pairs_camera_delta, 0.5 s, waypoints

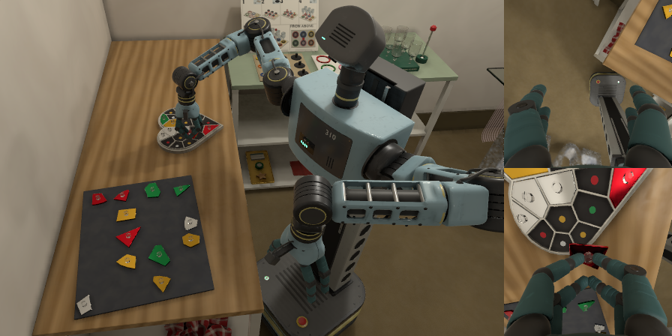R -233 -129 1412, -4 77 64, 100 4 2, 9, tips 19 -12 130, 19 13 130, -19 6 128, -19 -5 128. L 95 213 804, -4 71 70, -58 -58 56, 112, tips 19 66 131, 19 -66 131, -19 -66 131, -19 66 131. Base. Camera 995, 4 -72 -70

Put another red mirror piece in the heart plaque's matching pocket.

R: position x=+14 y=-43 z=+101 rotation rx=+0.9 ry=-9.6 rz=-9.6 grip=-9 thumb thumb_x=+0 thumb_y=+12 thumb_z=-5 index index_x=+0 index_y=-17 index_z=-8 middle middle_x=+0 middle_y=-11 middle_z=-5 ring ring_x=+0 ring_y=+11 ring_z=-5 | L: position x=+0 y=+0 z=+0 rotation rx=-0.1 ry=+0.0 rz=+0.0
